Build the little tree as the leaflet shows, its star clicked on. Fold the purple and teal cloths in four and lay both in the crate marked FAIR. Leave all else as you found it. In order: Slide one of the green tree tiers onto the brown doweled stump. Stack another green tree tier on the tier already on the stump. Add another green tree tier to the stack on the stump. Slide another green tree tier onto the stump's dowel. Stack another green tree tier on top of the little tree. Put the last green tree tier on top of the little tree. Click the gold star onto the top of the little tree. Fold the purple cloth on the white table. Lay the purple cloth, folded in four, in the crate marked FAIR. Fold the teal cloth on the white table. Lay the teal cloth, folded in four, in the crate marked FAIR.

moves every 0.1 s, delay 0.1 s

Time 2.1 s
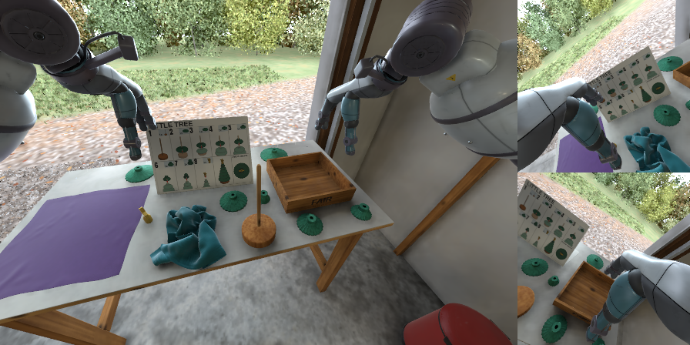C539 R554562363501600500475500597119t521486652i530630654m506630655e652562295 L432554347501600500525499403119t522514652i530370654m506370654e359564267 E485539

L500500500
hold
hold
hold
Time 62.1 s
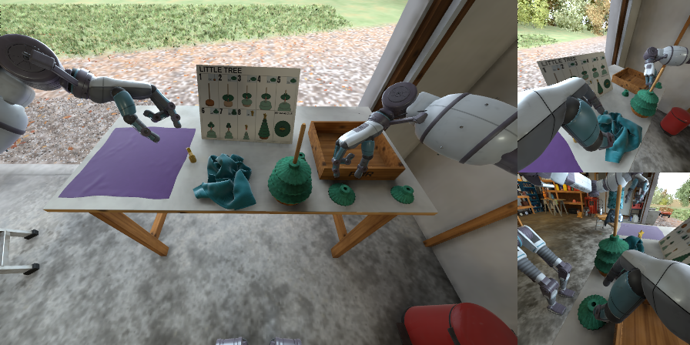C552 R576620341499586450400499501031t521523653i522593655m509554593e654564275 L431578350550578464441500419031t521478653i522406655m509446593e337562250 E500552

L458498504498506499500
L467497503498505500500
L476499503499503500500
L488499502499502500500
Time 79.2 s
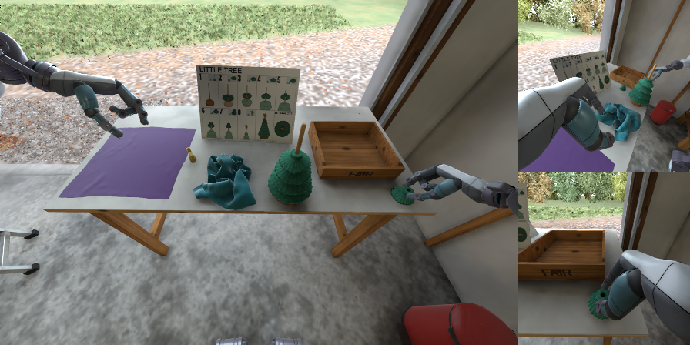C552 R633632332452587514527500596013t521533653i523580655m509554588e674527203 L413577351549576458435500424031t521478653i522406655m509446593e337562250 E500552

R500492500t501511498m500500496
R500487500
R500485499m500500496
R500485500
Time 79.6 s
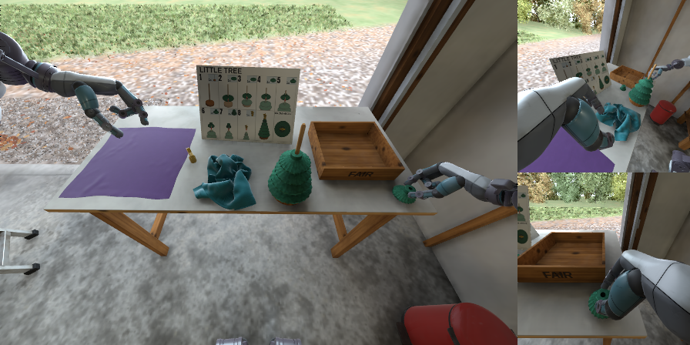C552 R633627332452587514527500596013t521533653i524580655m509554582e673527201 L413577351549576458435500424031t521478653i522406655m509446593e337562250 E500552

R500488500m500500496
hold
Ri501490498m500501498
R500500500 L500500500
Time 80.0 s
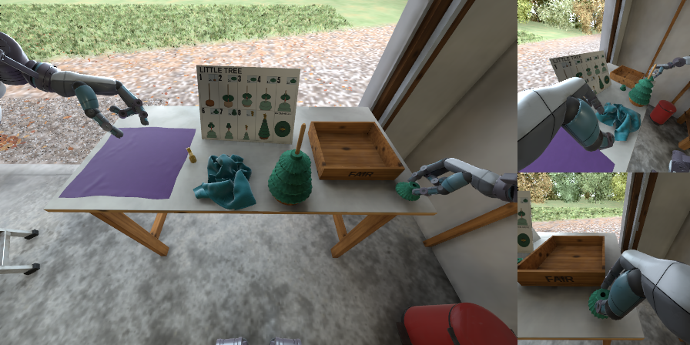C552 R633625332452587514527500596014t521533653i523580655m509555579e673526200 L413577351549576458435500424031t521478653i522406655m509446593e337562250 E500552

hold
hold
R494495501500498500500
R487489502500497500500
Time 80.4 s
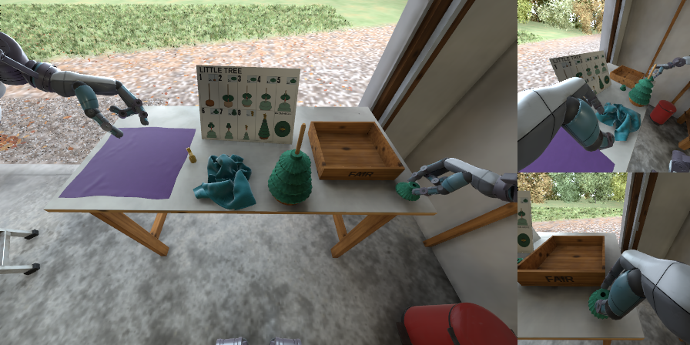C552 R631623332452587513526500597014t521534653i523580655m509555579e673526200 L413577351549576458435500424031t521478653i522406655m509446593e337562250 E500552

R480482503500495500500
R475478504500493500500
R469473505500491500500
R465469506499490500500
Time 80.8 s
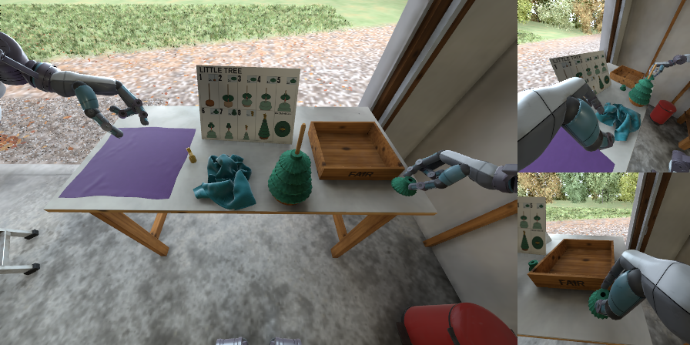C552 R621614334451587508516500599014t521534653i523580655m509555579e673526201 L413577351549576458435500424031t521478653i522406655m509446593e337562250 E500552

R461465506499489500500
R459463507500489501500
R457463506500489501500t502510498i501489497m500501500
R457463507500488501500
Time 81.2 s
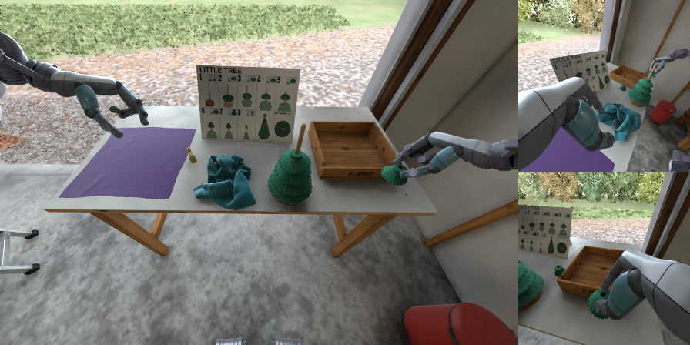C552 R606601336450587501503501600014t522534653i523580655m509555579e674529205 L413577351549576458435500424031t521478653i522406655m509446593e337562250 E500552

R458462507500488500500
R458463507500488500500
R458462507500488500500
R457463507500488501500
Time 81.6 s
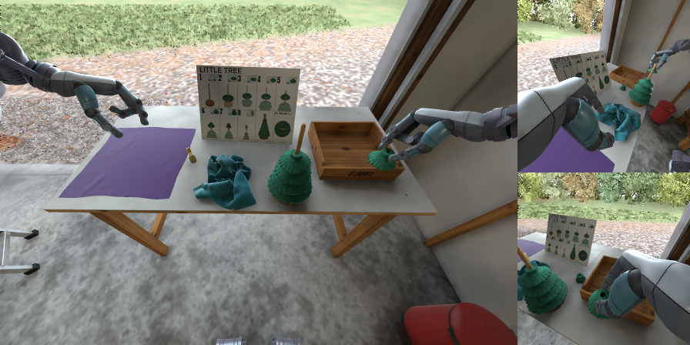C552 R589586338451587493486501599014t522533653i523580655m509556579e674534216 L413577351549576458435500424031t521478653i522406655m509446593e337562250 E500552

R457463507500489501500
R458463507500489501500
R458462507500488501500
R458463507500488500500e493509547
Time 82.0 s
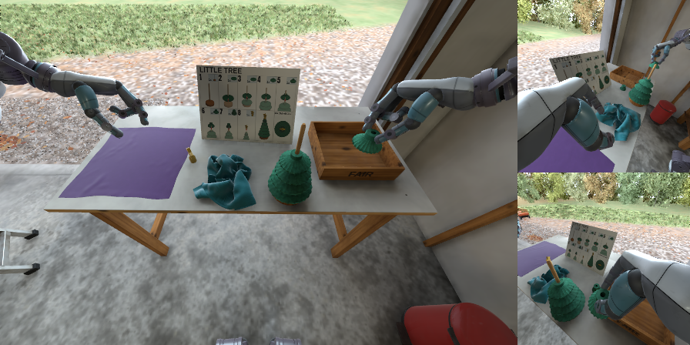C552 R572571341452586485471500596014t522533653i523580655m509556579e673540232 L413577351549576458435500424031t521478653i522406655m509446593e337562250 E500552

R459464507500489500500
R461465506500490500500
R465470505500491501500
R472476504500492501500
